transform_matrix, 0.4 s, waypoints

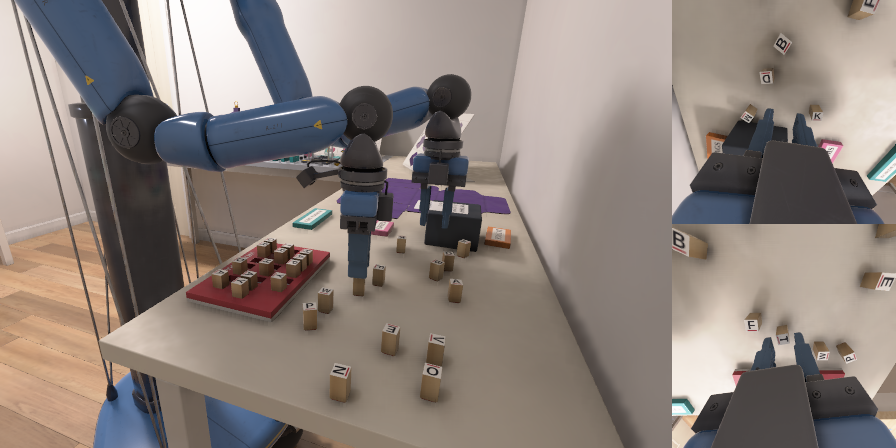R 510 7 54, 0 0 -100, 39 -92 0, 30. L 561 215 82, 0 0 -100, -98 -21 0, 30. Base. Camera 743 -431 289, -51 80 -32, 84 54 2
right matrix: 0.922 0.387 0.002 0.510 0.387 -0.922 0.001 0.007 0.002 0.000 -1.000 0.054; gripper: 0.030
left matrix: 0.214 -0.977 0.003 0.561 -0.977 -0.214 0.000 0.215 0.001 -0.003 -1.000 0.082; gripper: 0.030
base: 0.000 0.000 0.000

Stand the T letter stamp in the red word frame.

right matrix: 0.921 0.389 0.001 0.511 0.389 -0.921 0.001 0.008 0.002 -0.001 -1.000 0.028
left matrix: 0.214 -0.977 0.002 0.561 -0.977 -0.214 -0.001 0.215 0.001 -0.002 -1.000 0.082
